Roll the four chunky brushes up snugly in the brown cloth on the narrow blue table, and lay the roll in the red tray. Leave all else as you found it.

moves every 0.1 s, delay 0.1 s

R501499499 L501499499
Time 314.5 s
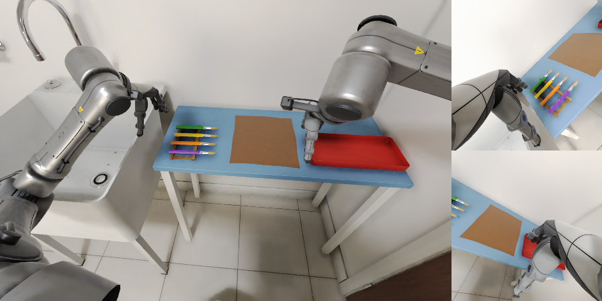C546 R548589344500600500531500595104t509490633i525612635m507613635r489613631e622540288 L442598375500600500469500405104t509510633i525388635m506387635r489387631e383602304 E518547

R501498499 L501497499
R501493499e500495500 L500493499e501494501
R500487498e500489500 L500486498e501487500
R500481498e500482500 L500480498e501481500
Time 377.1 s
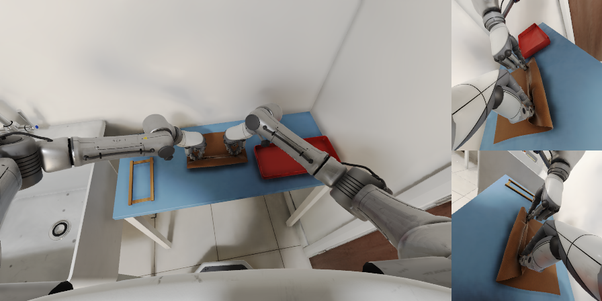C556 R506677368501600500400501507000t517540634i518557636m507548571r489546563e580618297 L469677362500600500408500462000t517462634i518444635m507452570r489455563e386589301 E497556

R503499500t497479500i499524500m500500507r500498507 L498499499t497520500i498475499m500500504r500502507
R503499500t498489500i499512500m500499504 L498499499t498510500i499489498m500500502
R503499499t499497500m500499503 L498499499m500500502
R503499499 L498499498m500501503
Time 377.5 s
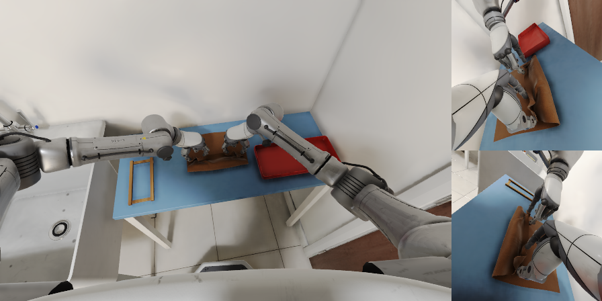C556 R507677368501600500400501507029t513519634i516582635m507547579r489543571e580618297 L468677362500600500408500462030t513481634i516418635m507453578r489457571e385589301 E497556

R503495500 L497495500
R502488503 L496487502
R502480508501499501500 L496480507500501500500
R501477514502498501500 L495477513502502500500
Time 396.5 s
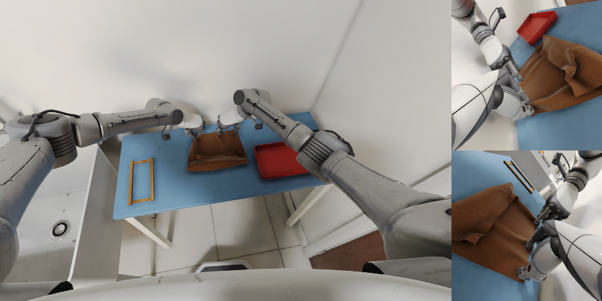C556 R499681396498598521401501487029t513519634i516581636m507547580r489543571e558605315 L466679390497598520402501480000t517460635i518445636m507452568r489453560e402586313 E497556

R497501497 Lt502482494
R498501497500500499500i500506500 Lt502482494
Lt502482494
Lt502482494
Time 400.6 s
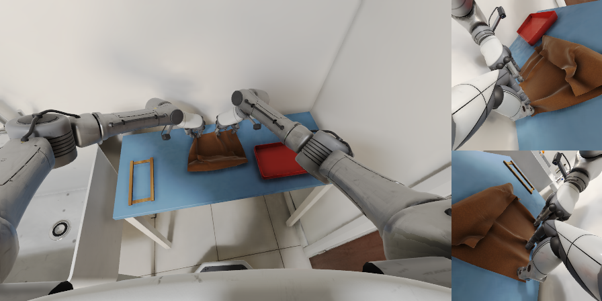C556 R498681395499598521401501487029t513519634i516581636m507547580r489543571e557605315 L466679390497598520402501480000t517460635i518445636m507452568r489453560e402586313 E497556

R502500499500499503500 Lt502482494
Lt502482494
R501500498 Lt502482494
Ri499501500 Lt502482494
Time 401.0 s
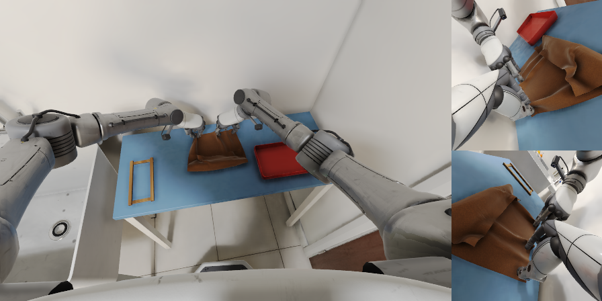C556 R498681396496598521401498486028t513520634i517581636m507547580r489543571e557605315 L466679390497598520402501480000t517460635i518445636m507452568r489453560e402586313 E497556

Lt502482494
R500500498 Lt502482494
Lt502482494
Lt502482494
Rt500500499 Lt502482494
Lt502482494
R500499498499500500500 Lt502482494
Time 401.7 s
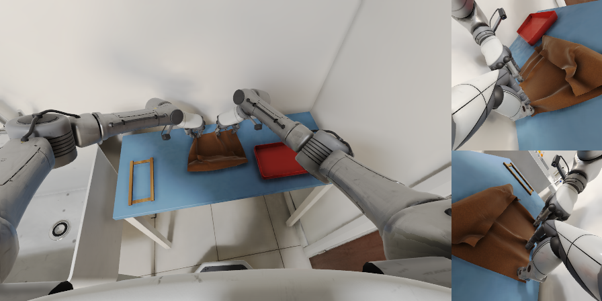C556 R498681396496598521401499486029t513519634i516581636m507547580r489543571e557605315 L466679390497598520402501480000t517460635i518445636m507452568r489453560e402586313 E497556

Ri500501500 Lt502482494
R500499498500500499500 Lt502482494
Rt500500501 Lt502482494
Lt502482494
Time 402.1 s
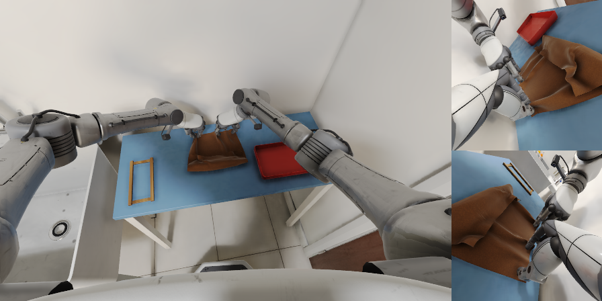C556 R498681395496598520401499486029t513519633i516581636m507547580r489543571e557604315 L466679390497598520402501480000t517460635i518445636m507452568r489453560e402586313 E497556

Ri500502500 Lt502482494
R500499498 Lt502482494
Lt502482494
Lt502482494
Lt502482494
Lt502482494
R501498498t500499499i501504499 Lt502482494
R502496498t500498499 Lt502482494
R503493499500500501500i500503500 Lt502482494
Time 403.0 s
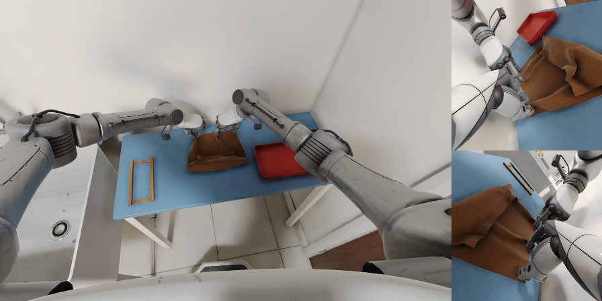C556 R498681395497598520401499486030t513519634i516583635m507547580r489543571e557604315 L466679390497598520402501480000t517460635i518445636m507452568r489453560e402586313 E497556

R502492499t500499500i500500501 Lt502482494
R501493498i499499501 Lt502482494
R501496498 Lt502482494
Lt502482494
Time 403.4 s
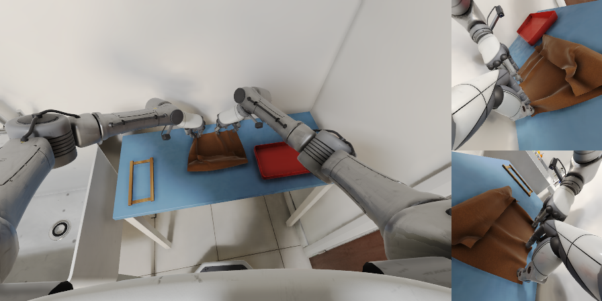C556 R498679395496598520401499486033t513517634i516585636m507547580r489543571e559605315 L466679390497598520402501480000t517460635i518445636m507452568r489453560e402586313 E497556

Lt502482494
Lt502482494
R501500498t500501501i500497500 Lt502482494
R501503498t500503501i500494500 Lt502482494
R500506498 Lt502482494
R500505499t501504500i501494500 Lt502482494
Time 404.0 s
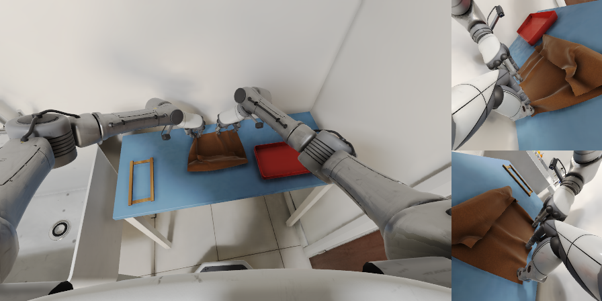C556 R499679395496598520401499486031t513518634i516582636m507547580r489543571e559605315 L466679390497598520402501480000t517460635i518445636m507452568r489453560e402586313 E497556

R500503498t501505500i500494500 Lt502482494
Ri500494500 Lt502482494
Rt501506500i500494500 Lt502482494
R500500498500500500500t501507500i500494500 Lt502482494
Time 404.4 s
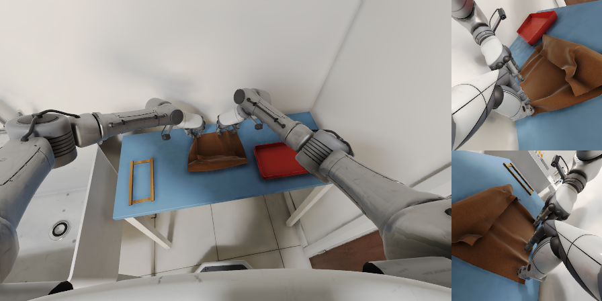C556 R499681396496598520401499486024t514521635i516575636m507547580r489543571e557604315 L466679390497598520402501480000t517460635i518445636m507452568r489453560e402586313 E497556

Rt501508500i500494500 Lt502482494
Rt501508499i500493499 Lt502482494
R500501498500500500500t501508499i500493499 Lt502482494
Rt502508499i501494500 Lt502482494
